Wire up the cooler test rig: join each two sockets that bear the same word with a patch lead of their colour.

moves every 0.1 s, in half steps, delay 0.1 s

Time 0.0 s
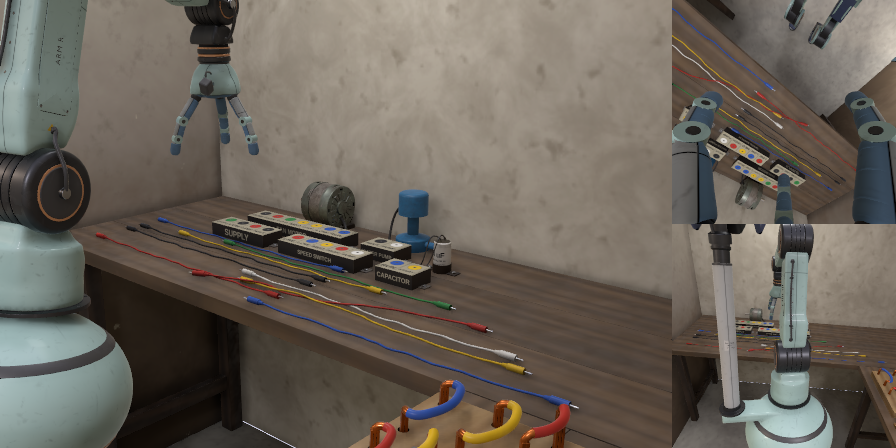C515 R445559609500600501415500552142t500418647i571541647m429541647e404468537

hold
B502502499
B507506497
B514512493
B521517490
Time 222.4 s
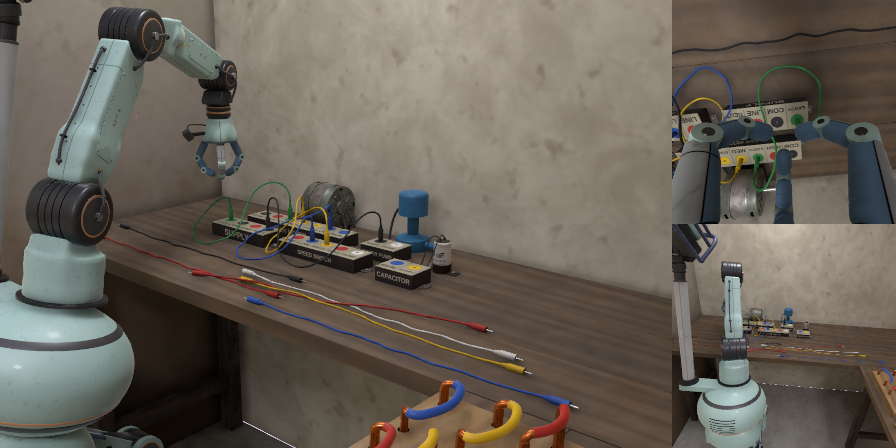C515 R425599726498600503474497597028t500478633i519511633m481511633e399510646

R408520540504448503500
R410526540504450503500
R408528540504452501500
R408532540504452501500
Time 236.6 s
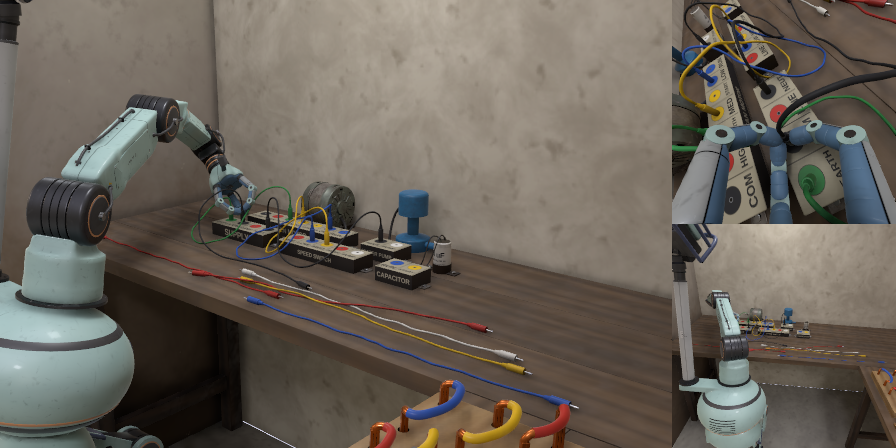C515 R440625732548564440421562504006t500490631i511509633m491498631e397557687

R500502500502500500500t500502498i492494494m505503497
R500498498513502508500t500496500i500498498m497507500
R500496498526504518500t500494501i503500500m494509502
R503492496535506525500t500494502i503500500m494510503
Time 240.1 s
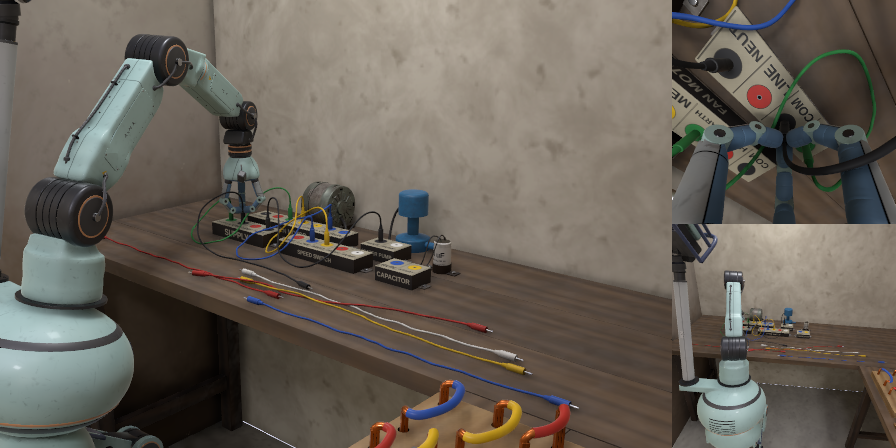C515 R439624732501600501407500537004t500490630i510506630m493505630e408523660

R500500500
R500498500t500513491i481489485m517490485
R500498500t500512492i483490487m515491487
Rt500510494i486492490m512493490
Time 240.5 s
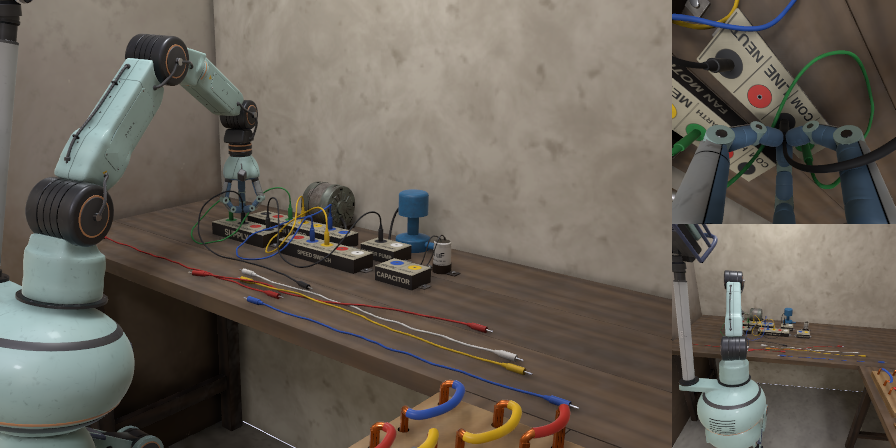C515 R439624732500600500407500537003t500490632i509506632m493504632e408523660

Rt500508495i489493492m509494493
Rt500506497i491495495m507496495
Rt500504497i493495495m505497496
Rt500500498i498498497m501499498
Rt500490500i507503499m491505500
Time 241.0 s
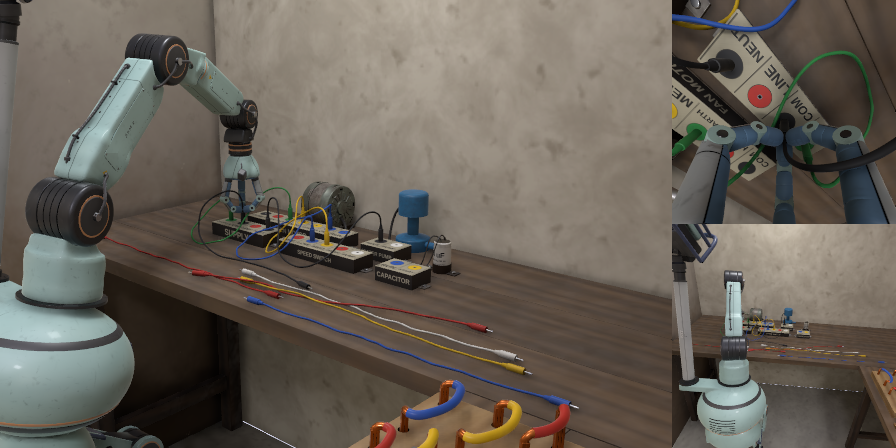C515 R439624732500600500407500537003t500490632i509506633m493504632e408523660

Rt500483501i514508500m484509501
Rt500484501i515508501m484509501
Rt500491500i510506501
Rt500497500i504502500
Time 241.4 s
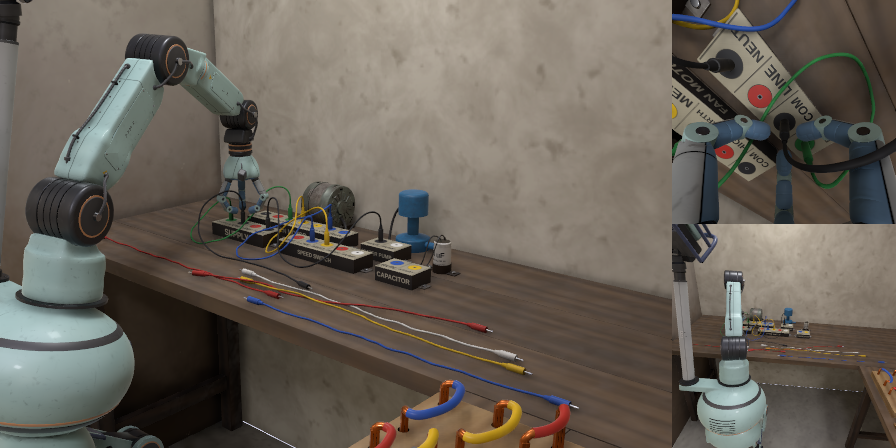C515 R439624732500600500407500537035t500474633i522513632m479512632e408523660

hold
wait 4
R500498502
R500492500
R500486500
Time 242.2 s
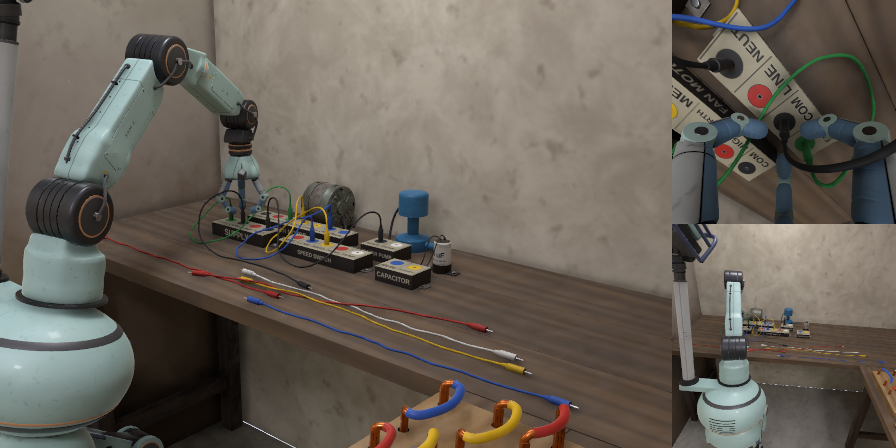C515 R439623732500600500407500537040t500472633i524514632m476514632e408523660

R500472500
R498460500
R496448497
R495440493
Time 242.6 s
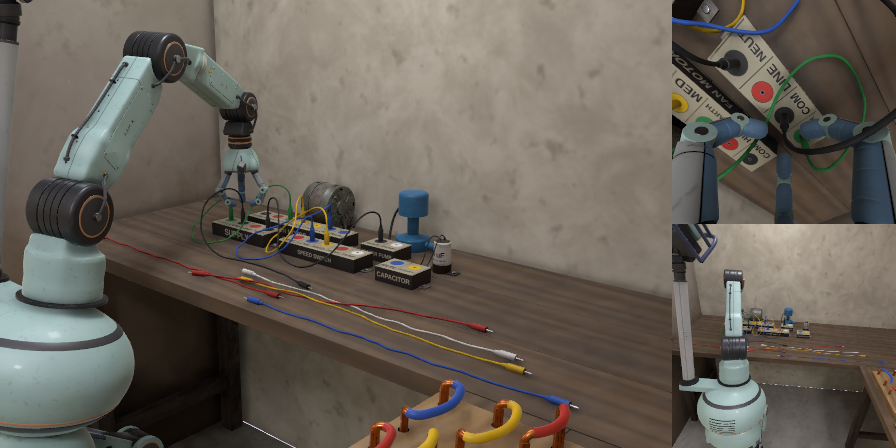C515 R439618732500600500407500537040t500472633i524514632m476514632e407521658

R491438491
R489440488
R488446486
R486458484
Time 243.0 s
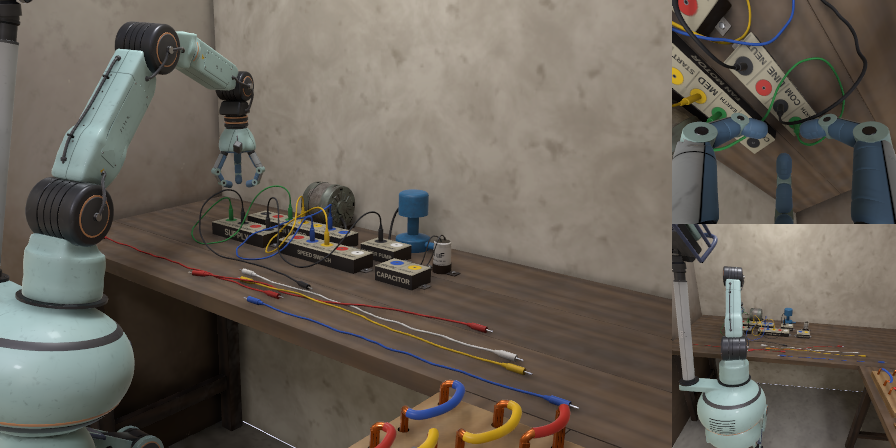C515 R438604730500600501407500537040t500472633i524514632m476514632e404516653

R488472486
R491486491
hold
hold
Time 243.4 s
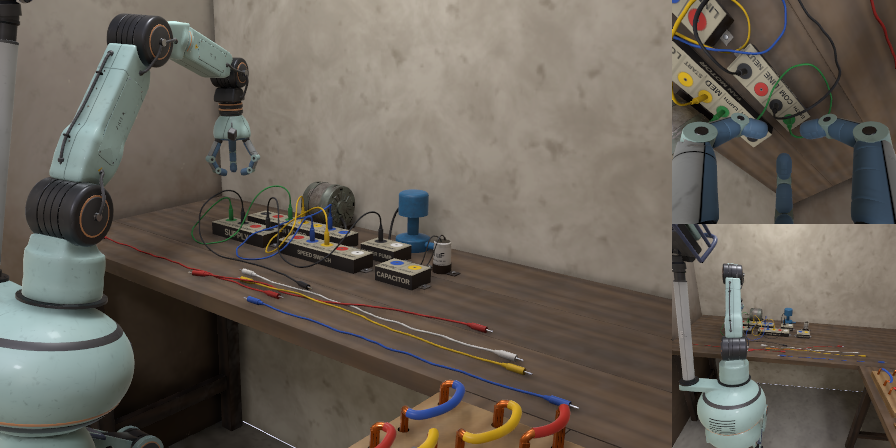C515 R435598727500600501407500537040t500472633i524514632m476514632e402513649

R500500500
hold
R502500498t500506500i496498500m504498500
R511500477500506500500
R523500453500516500500i496498500m504498500
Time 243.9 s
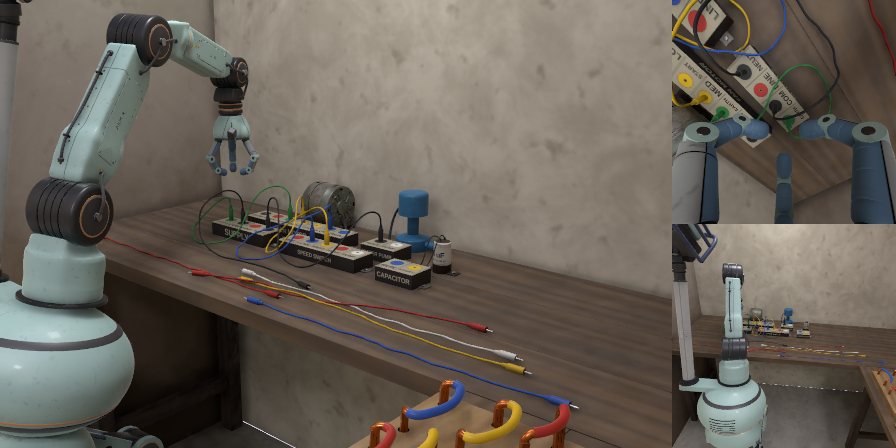C515 R435598727500600500407500537035t500475633i522513632m477513632e402513649

R534498428500536500500t500500499i498499499m502499499
R540500415498556500500t500503498i495497497m505497497
R541502409498568498500t500499499i498499499m501499499
R541502411498572498500t500503499i495497498m505497498
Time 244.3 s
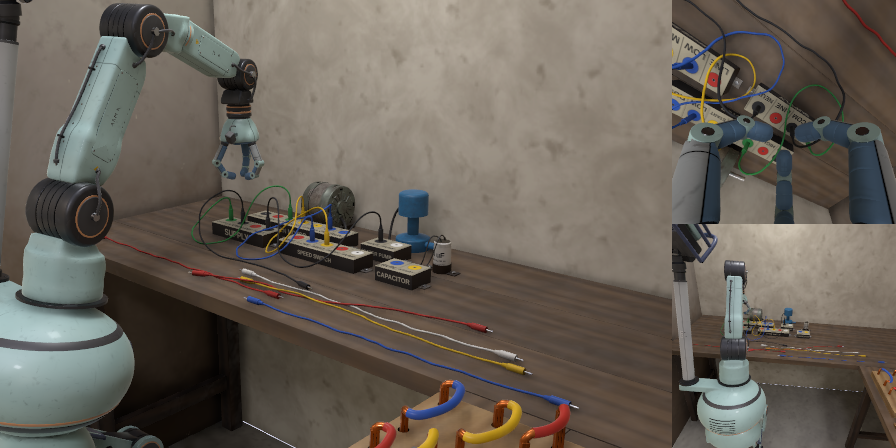C515 R443598711500600500424500565026t500479631i518510631m482511631e402508641

R538500416498576498500t500500501i500500501m500500501
R537500422499576496500t500504499i496498499m504497499
R535502424499576496500t500499501i503502502m497501502
R534500426499576496500t500498501
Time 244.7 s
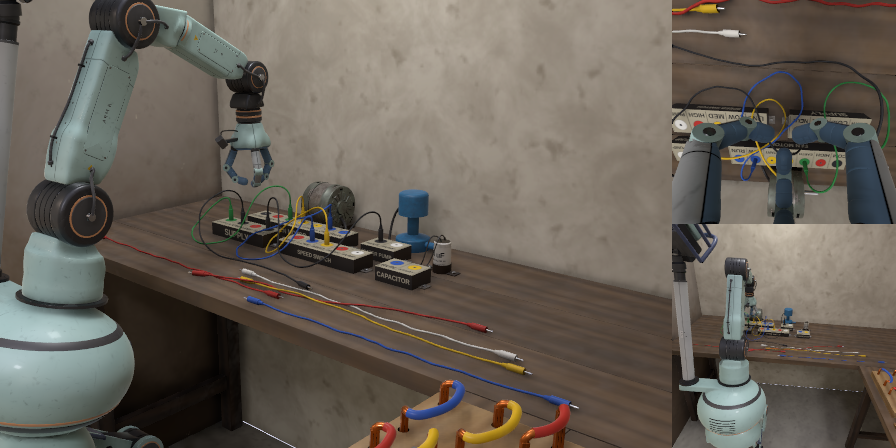C515 R452598693502600499471501596021t500481631i515509630m484509630e400503631

R534500430499576496500m497502502
R532502430498578498500
R532500432499576496500
R532500432499576496500
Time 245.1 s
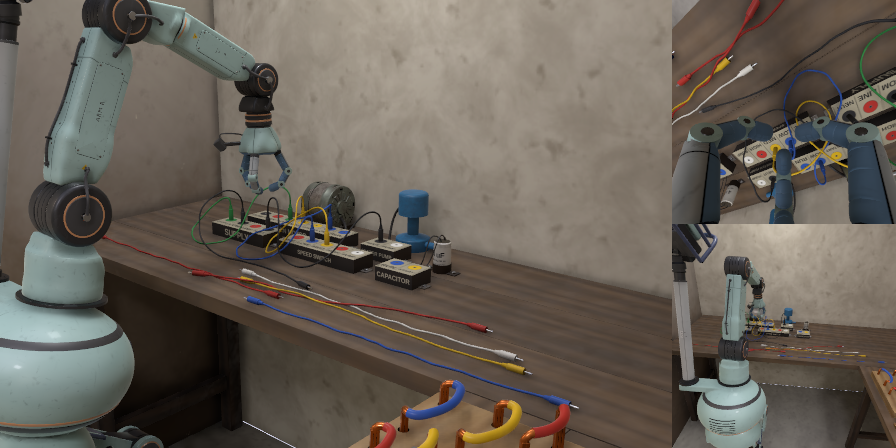C515 R459598677503600497530502596027t500478632i519511632m481511632e398501625

R532502432499576496500
R534506432499576494500
R534512430499576494500
R532518428501576494500
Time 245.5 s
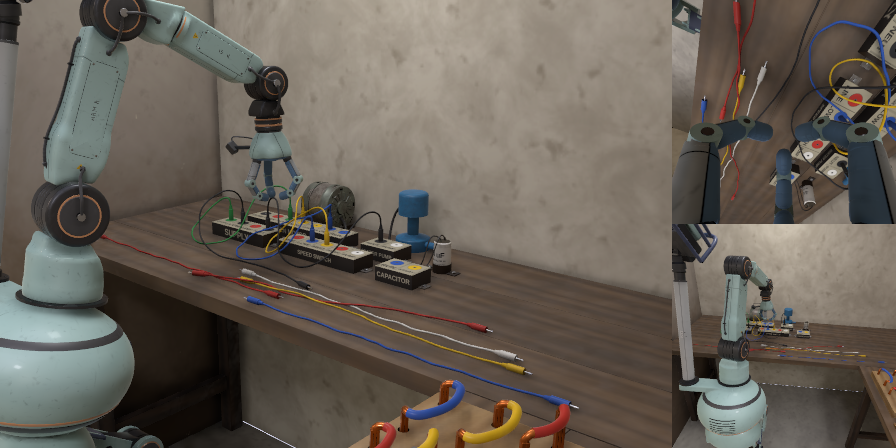C515 R467599662504600495577500564027t500478633i519511632m481511633e397500622

R534528430501576492500
R534538430501576492500
R532548432501574494500
R532556432499574494500
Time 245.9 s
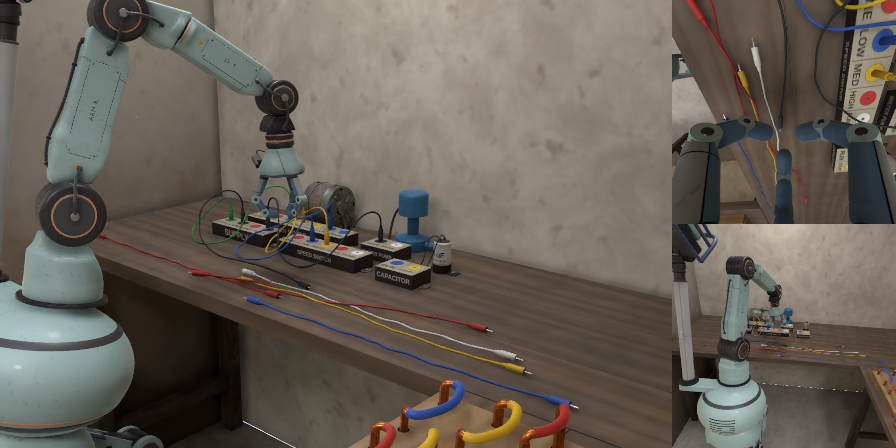C515 R474606646506600494599495511027t500478633i519511632m481511633e400500621

R531560436499566494500
R526558443501554494500
R520550456501534494500
R514540472499516496500
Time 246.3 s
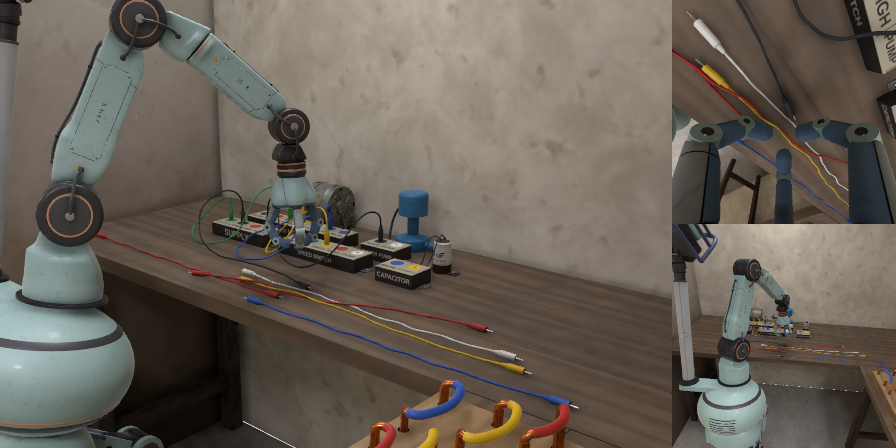C515 R480619633506600492594492466027t500478633i519511632m481511633e408503622

R506524485
R501506496500500500500
R500500500
hold
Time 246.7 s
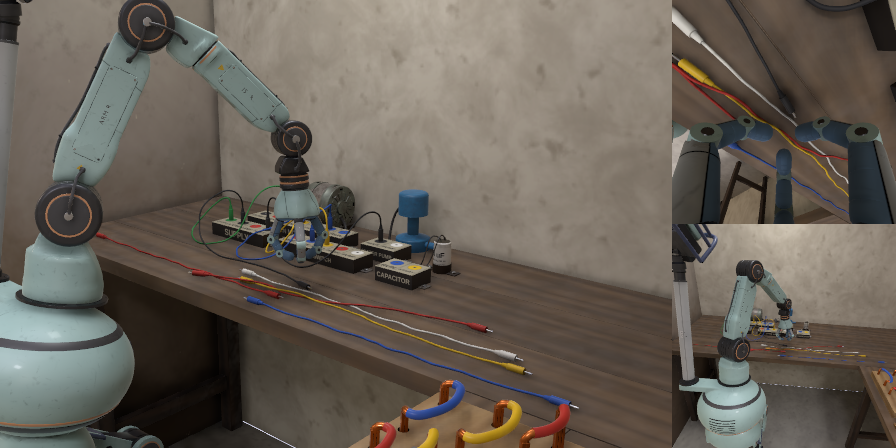C515 R482623630506599491592491462027t500478633i519511632m481511633e412505622

hold
R499520510t500503500i498498500m502499500
R495540520t500503499i497498499m503498499
R495548522t500502500i498499500m502499500
R495546520500502500500t500503499i496498498m504498498
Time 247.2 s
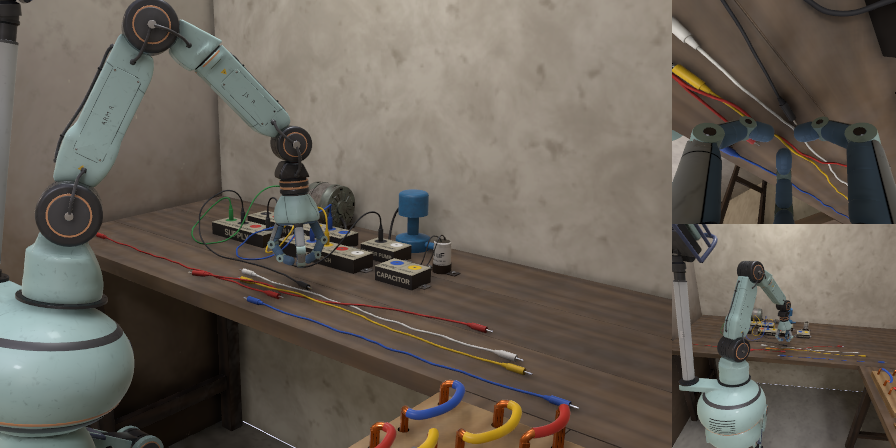C515 R481627632506599491592491462024t500480632i517510632m483510632e414506623

R496538512t500499500i500500501m500500501
R499530504t500502499i496498498m504498498
R502522502t500499501i501501501m499501501
R502518502
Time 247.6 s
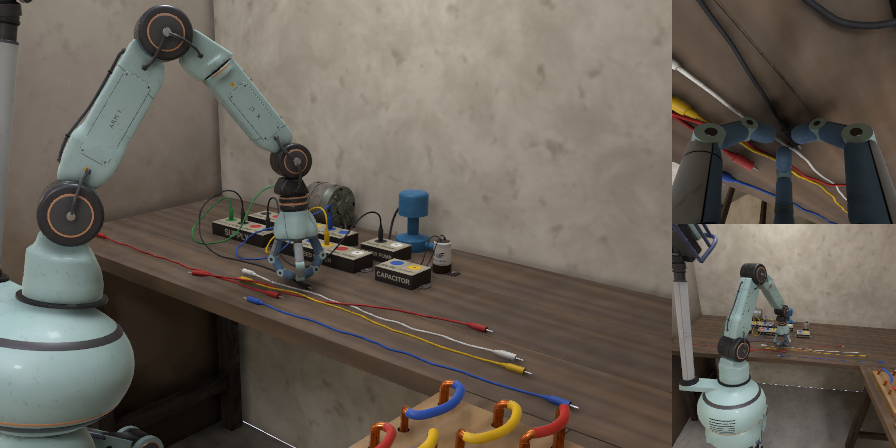C515 R481636634506599491592491461020t500481632i515509632m485509632e420510626

R504516503t500499501
R504514503
R504508503
hold
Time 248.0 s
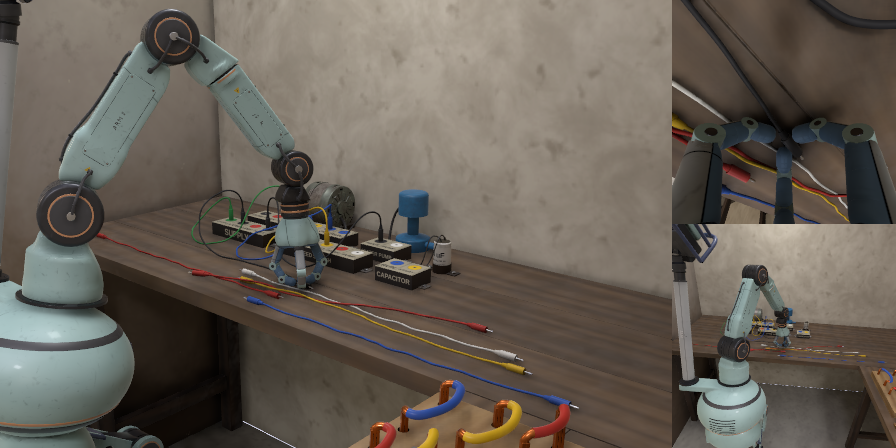C515 R481639635506599491592491461021t500482632i516510632m484510632e422511627

hold
Rt500499502
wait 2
Rt500504501i496497500m504497500
hold
Rm504497500
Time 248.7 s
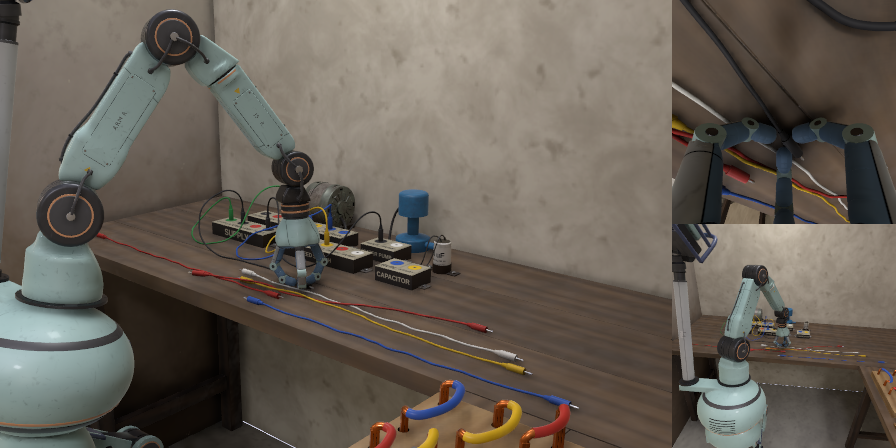C515 R481639635506599491592491462019t500483632i515509632m484509633e422511627

Rt500500501i501500500m500501500
Rt500501499i496498497m505498496
Rt500504497i491495494m510495493
Rt500507496i487493491m513493491
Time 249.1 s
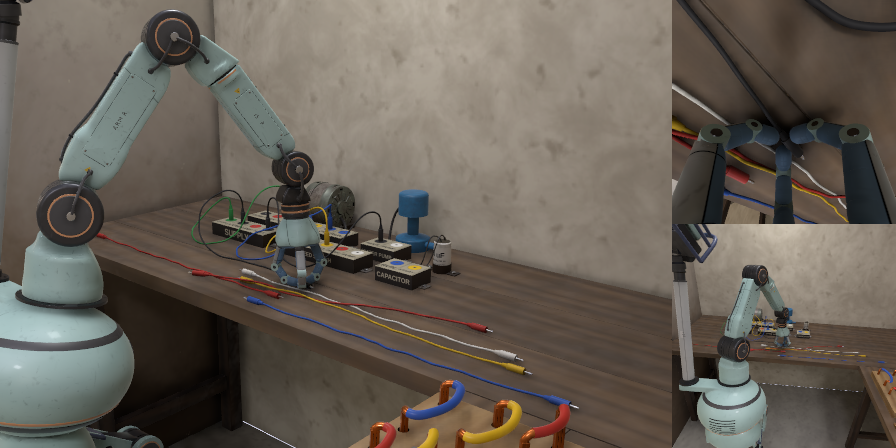C515 R482640635506599491592491461014t500486631i514508632m486507632e422512627

R500502500
Rt500506497
Rt500506497i488493493
Rm510498494
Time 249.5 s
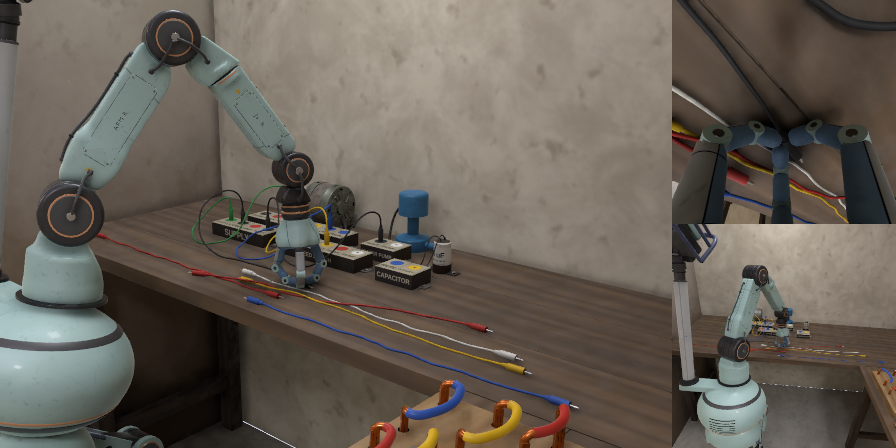C515 R482640635506599491592491461008t500489630i512508631m490501630e422512627

Rm511498494
R500498500t500505497i488491492
R500494500t500506497
R500488500
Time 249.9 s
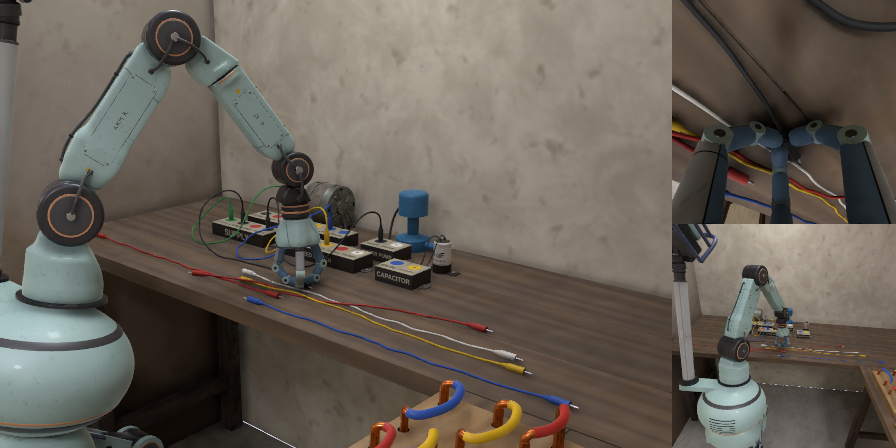C515 R482640635506599491592491462007t500490630i512508632m490500630e422512627

R500482500
R500480500i487491491
R500478500
R500480500
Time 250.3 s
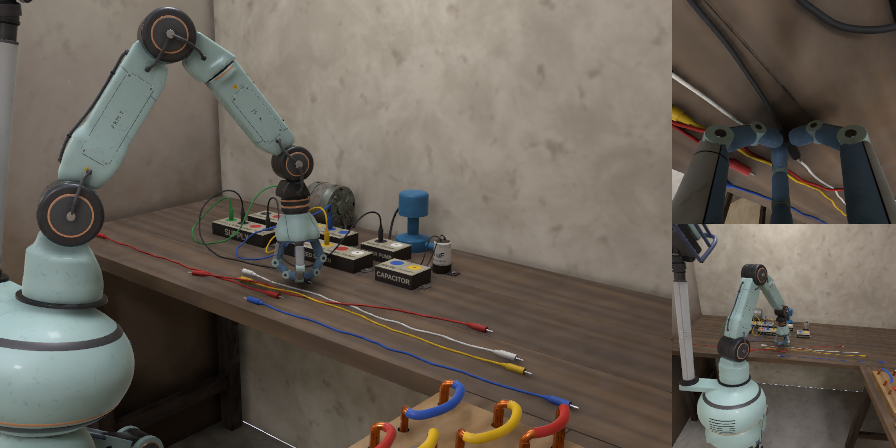C515 R481636635506599491592491462006t500490630i511508632m490500630e420510626

R500484500
R500488500
hold
hold
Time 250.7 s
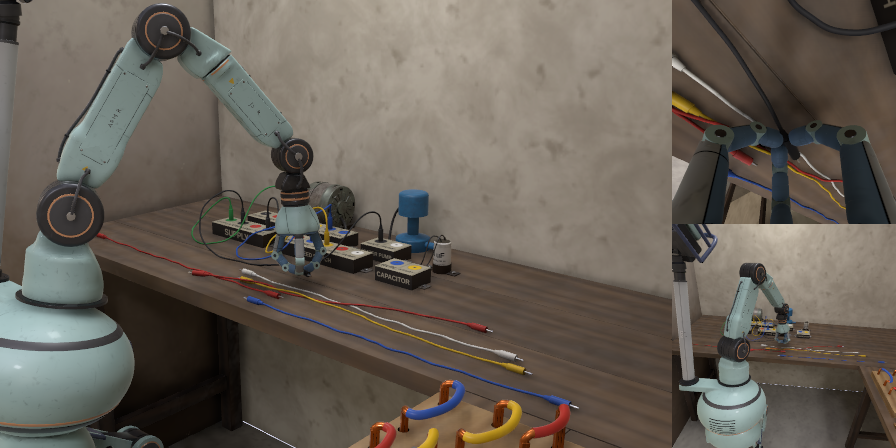C515 R481633635506599491592491462006t500490630i511508632m490500630e418509625

hold
R497478504
R495452507
R490428513502500500500
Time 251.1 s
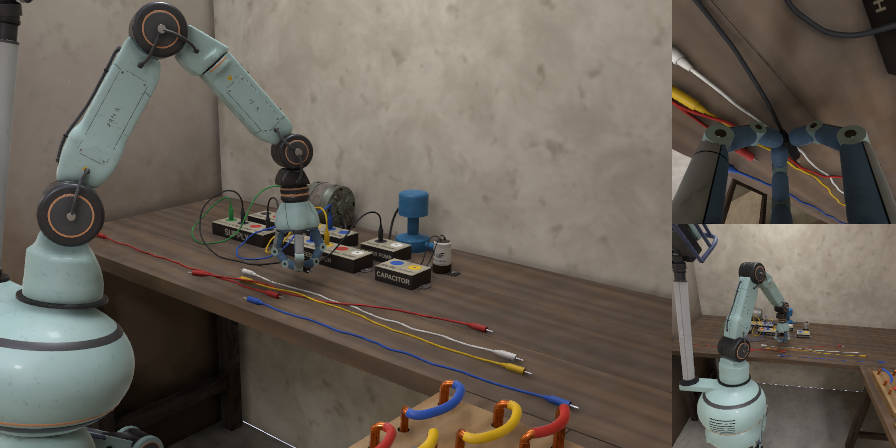C515 R481629636506599491592491462006t500490630i511508632m490500630e417508625

R488414516504500503500
R483404524505500505500
R475406533507500507500
R463420547509500509500
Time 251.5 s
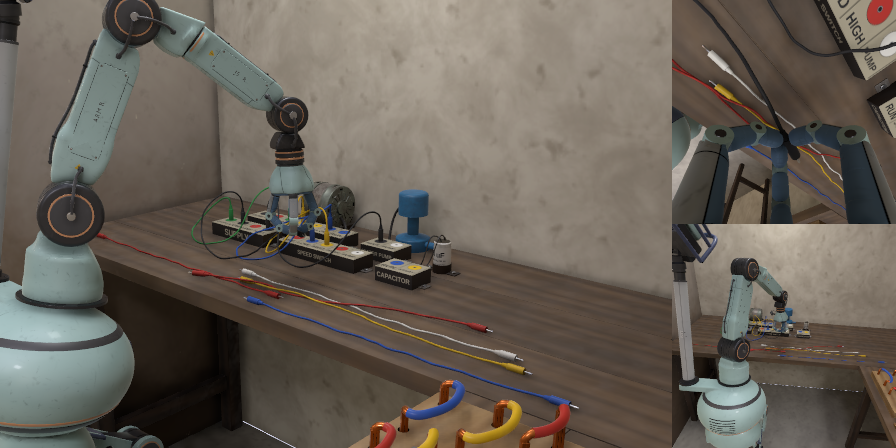C515 R478610640504600494592494461006t500490630i511508632m490500630e406502622

R451438562511500510500
R443460577511500510500
R438482582511500510500
R436494586513500512500
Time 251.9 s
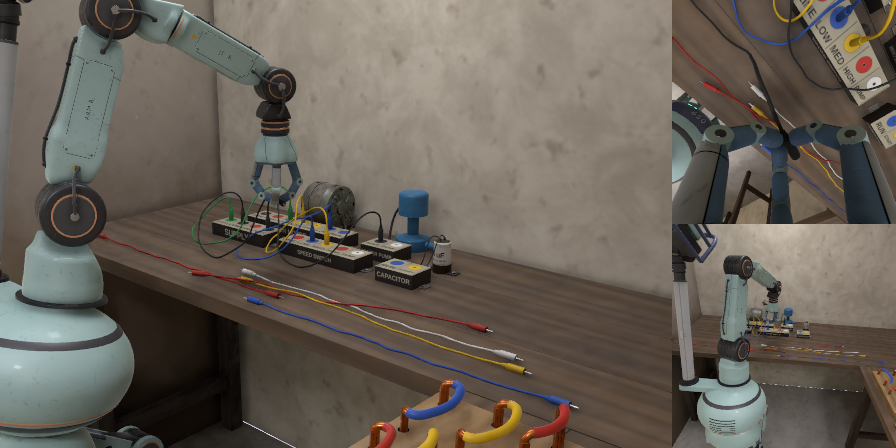C515 R466598655498600502592503461006t500490630i511508632m490500630e397499620

R436500584514498512500
R436500584516496512500
R436500584516496514500
R436500586516496514500
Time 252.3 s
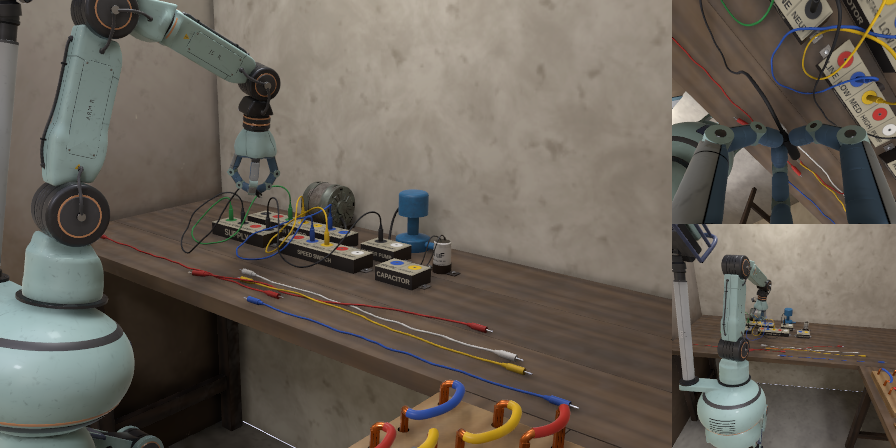C515 R452597674490599512592514464006t500490630i511508632m490500630e394499620

R438500584518496515500
R436500584518494517500
R436500586518494517500
R438502586518494515500
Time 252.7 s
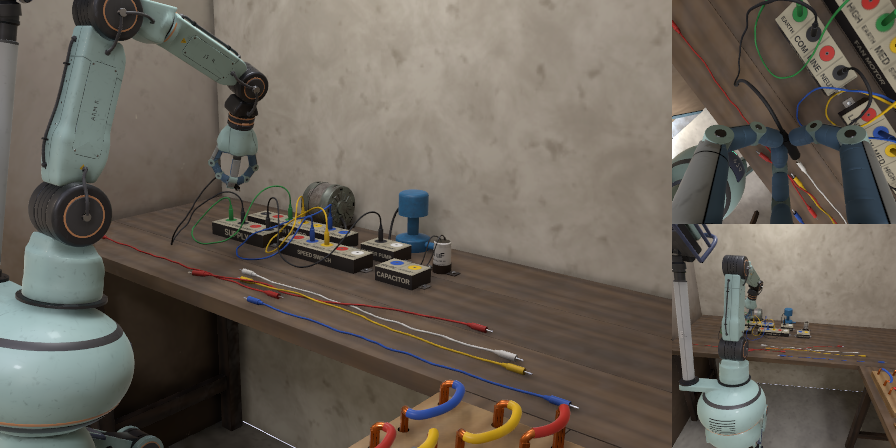C515 R437597692478595522591528470006t500490630i511508632m490500630e395499622

R438502584520494515500
R440500587520492517500
R443500589520490517500
R460502598520490517500
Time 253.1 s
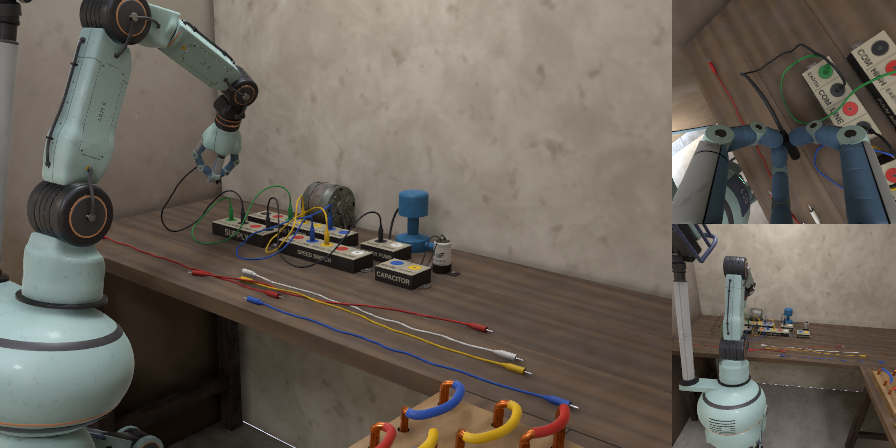C515 R423596711466588533589542480006t500490630i511508632m490500630e397501627

R484502603518492517500
R516502601518490517500
R543504597518490515500
R564504590518490515500
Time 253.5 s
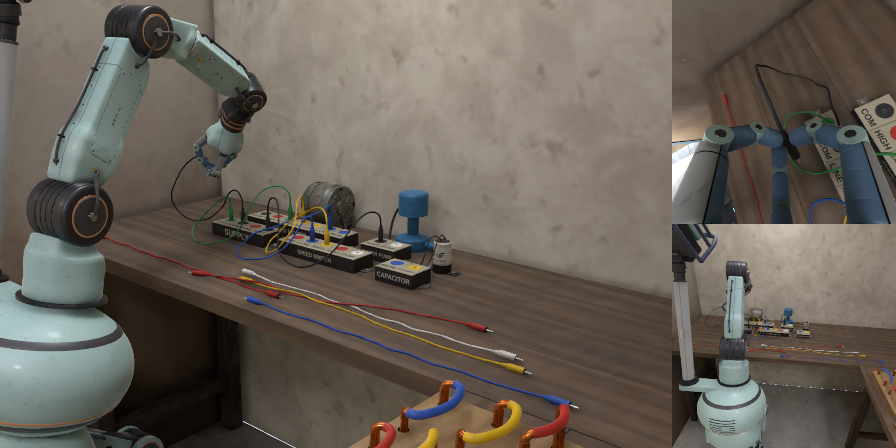C515 R421595733453579540584554493006t500490630i511508632m490500630e405508640

R575506583518490515500
R576512579516492514500
R576524577516492512500
R565550568514492512500
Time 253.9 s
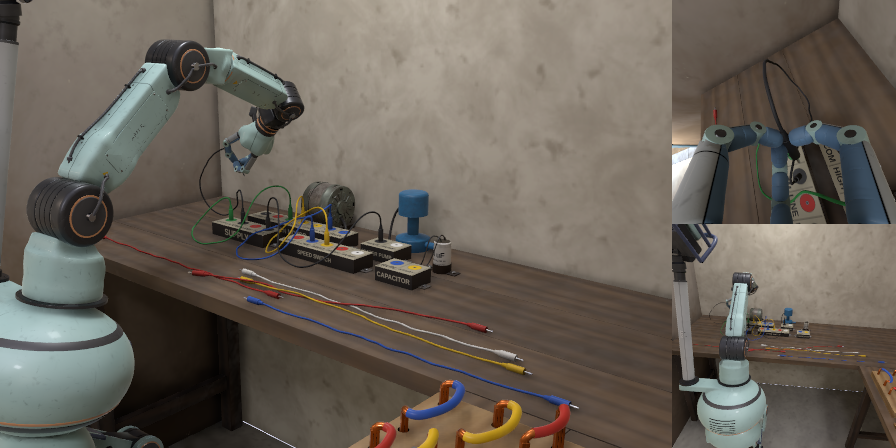C515 R436596751442568544578562506006t500490630i511508632m490500630e419525655

R549574551513492510500
R532588531511496508500i489490492m511502494
R514584514507498505500
R505566505t500504497i491490493m509503495
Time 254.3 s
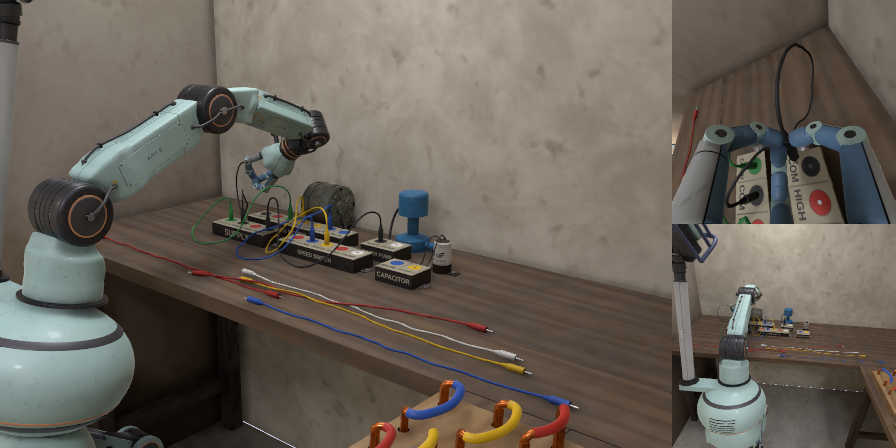C515 R445612760435561546573567515006t500490630i510509632m490499630e431549666

R502546500t500502498i493491494m508504496
R500524498t500504498i491492494m508502496
R500510500
hold
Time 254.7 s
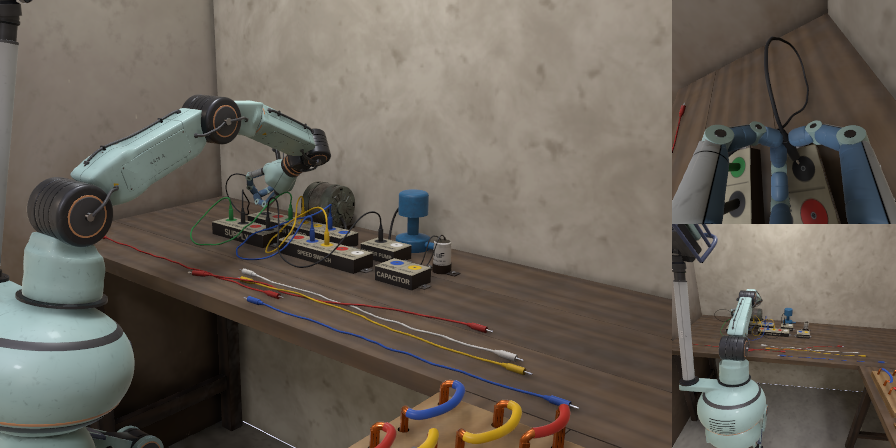C515 R445620761435560546573567516006t500490631i511508632m490499630e433555668

hold
hold
R502508498502498498500
R502514500504498499500
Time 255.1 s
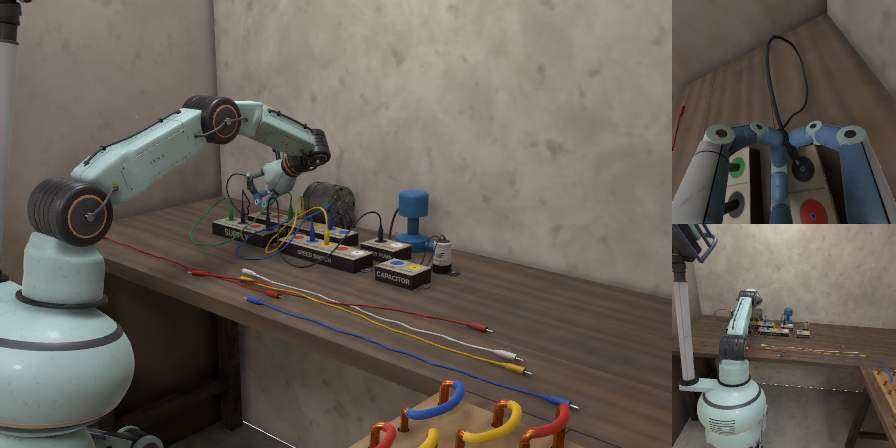C515 R445620761435560547573566516006t500490631i511509632m490499630e433555668

R500512502502498498500
R495508505
R493508507
R493508507
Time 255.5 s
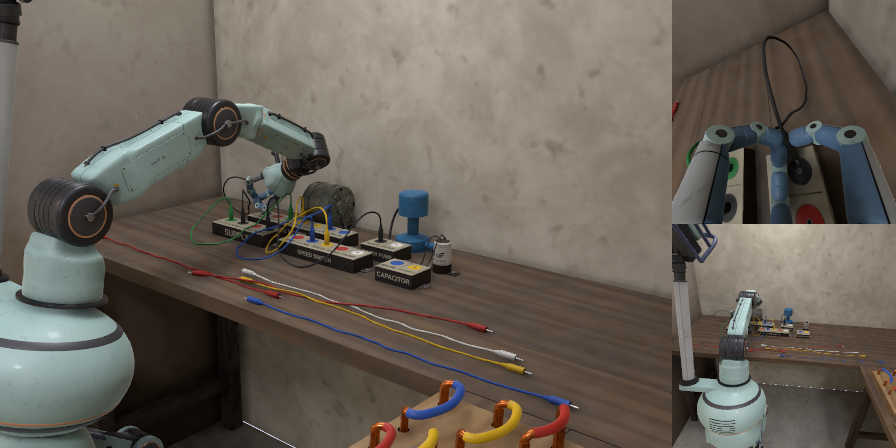C515 R445623761435560547574565517006t500490631i511509632m490499630e433556669

hold
R498502502
hold
hold
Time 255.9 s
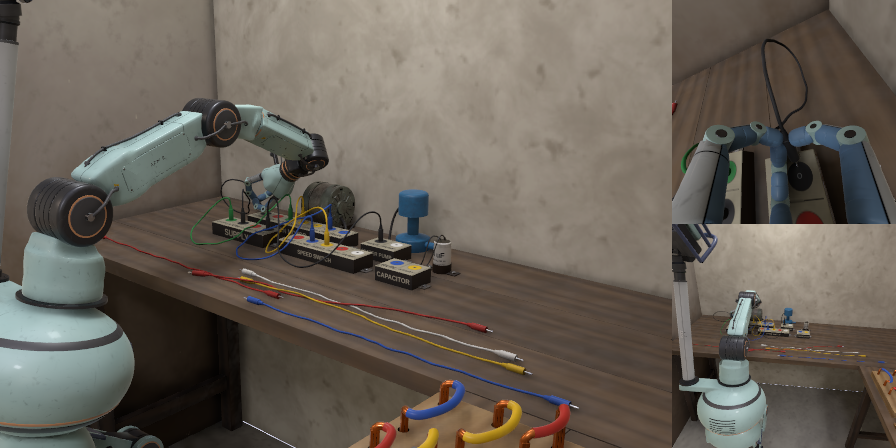C515 R444624762435561547574565517006t500490631i511509632m490499630e432557669

hold
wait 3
R503500496
R507500493
R507500491
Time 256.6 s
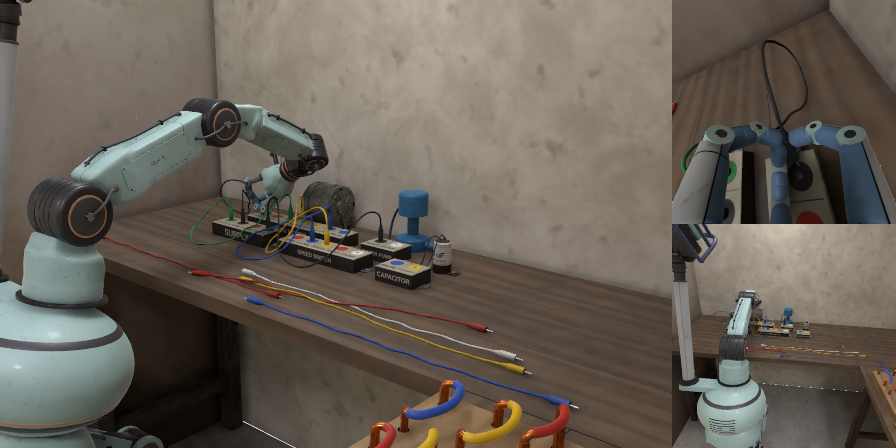C515 R444624762435561546574565518006t500490631i511508632m490499630e433557669

R507502493t500505497i490492494m509502496
R507502495t500506496i489491493m510501495
R505502497t500505497i490492494m509502496
R505504497t500506495i489491492m510501494
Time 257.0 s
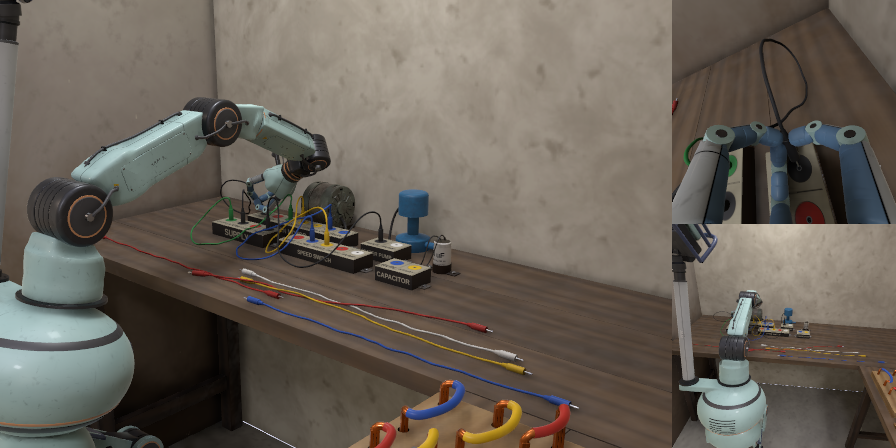C515 R445624760435561547574565517006t500490631i511508632m490499630e433557668

Rt500504497i491492494m508502496
R505500497502500498500
R507498493503502496500t500505496i489492493m509502495
R510496489503504496500t500506495i488491492m511501494
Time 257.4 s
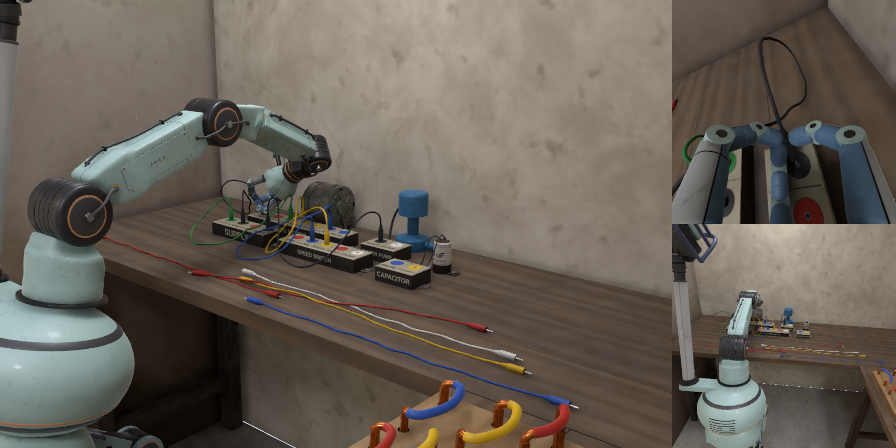C515 R446624760436561547574565518006t500490631i511508632m490499631e433556668

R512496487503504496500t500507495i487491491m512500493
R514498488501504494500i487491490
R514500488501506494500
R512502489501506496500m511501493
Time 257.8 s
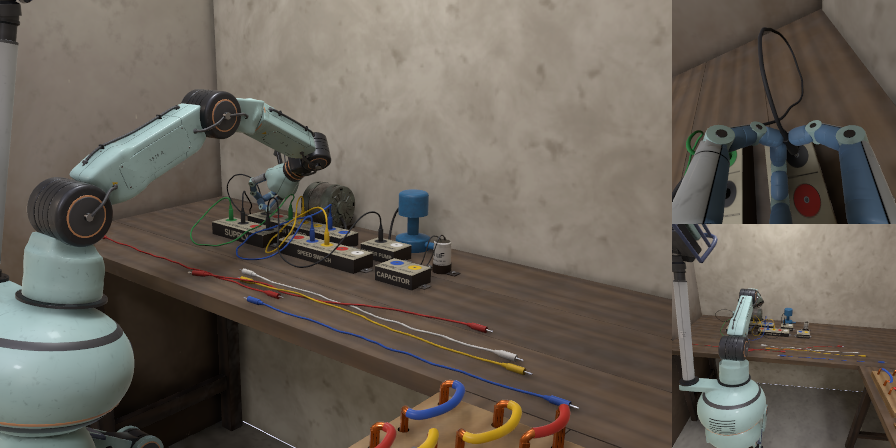C515 R448623758440562550577561517006t500490631i511508633m491498631e433551666

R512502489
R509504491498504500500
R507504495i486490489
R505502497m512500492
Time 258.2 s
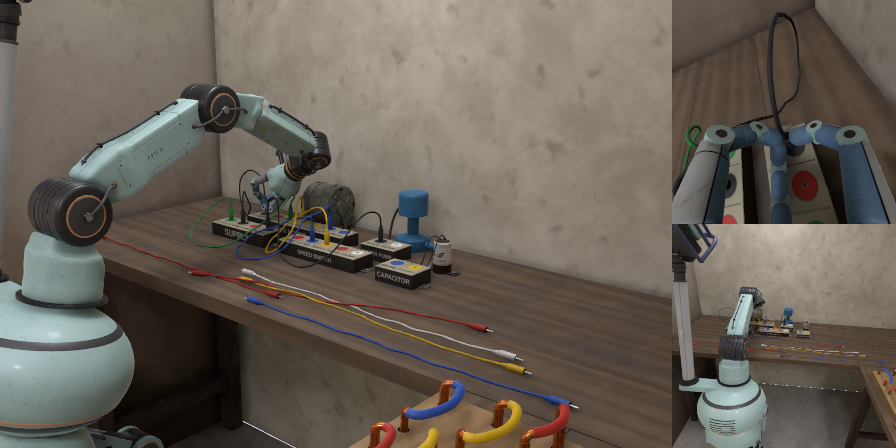C515 R450623756443563552579560514006t500490631i511509633m491498631e433548664

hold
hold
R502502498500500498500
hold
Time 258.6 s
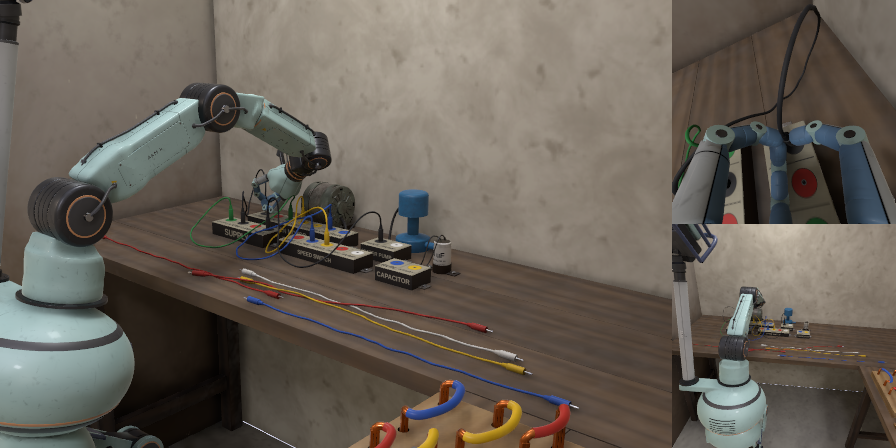C515 R451623756443564552579560513006t500490631i511509633m491498631e433548664

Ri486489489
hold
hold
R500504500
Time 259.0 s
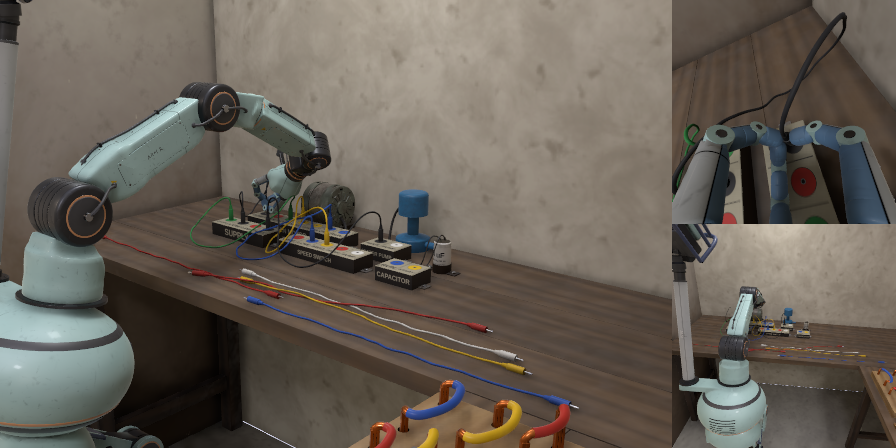C515 R451623755444564552579559513006t500490631i511509633m491498631e433548664

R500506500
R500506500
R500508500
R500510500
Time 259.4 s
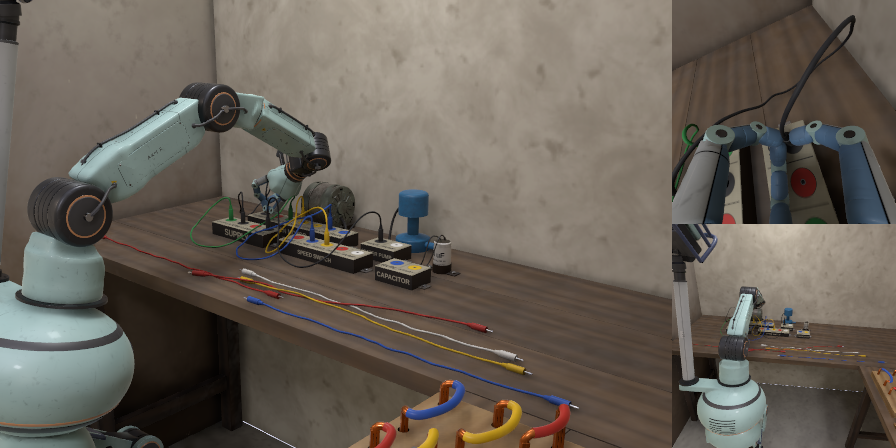C515 R451623756444564552579559513006t500490631i511509633m491498631e433548664

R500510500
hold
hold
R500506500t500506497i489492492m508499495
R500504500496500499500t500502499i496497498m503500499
